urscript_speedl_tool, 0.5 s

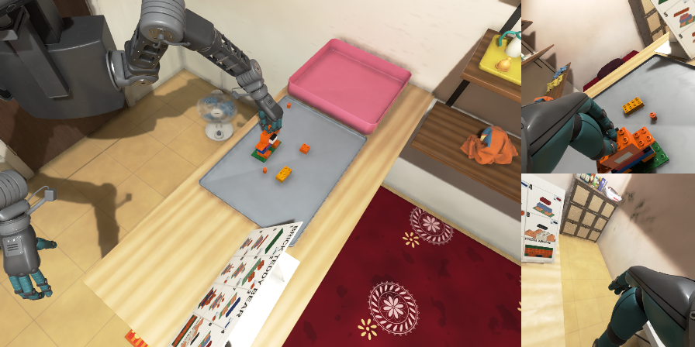R -465 770 219, 0 100 0, 21 0 -98, 96, tips 15 -12 123, 21 106 124, 4 106 125, -13 107 122. L 77 871 775, 1 100 0, -83 1 56, 1, tips 15 -37 125, 23 -53 124, 6 -54 124, -10 -41 66. Base. Camera 1781, 5 83 55, 100 -5 0

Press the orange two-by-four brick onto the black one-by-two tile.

speedl(in_tool([0.000, 0.000, 0.000, 0.00, 0.00, 0.00]), a=5) # right
rq_move(0) # right
set_thumb([0.000, 0.000, 0.000]) # right
set_index([0.000, 0.000, 0.000]) # right
set_middle([0.000, 0.000, 0.000]) # right
set_ring([0.000, 0.000, 0.000]) # right
speedl(in_tool([-0.006, -0.015, -0.086, 0.04, 0.00, 0.00]), a=5) # left
rq_move(233) # left
set_thumb([0.000, 0.000, 0.000]) # left
set_index([0.001, -0.006, 0.001]) # left
set_middle([0.000, -0.003, 0.002]) # left
set_ring([0.000, 0.000, 0.000]) # left
set_base([0.000, 0.000, 0.000])
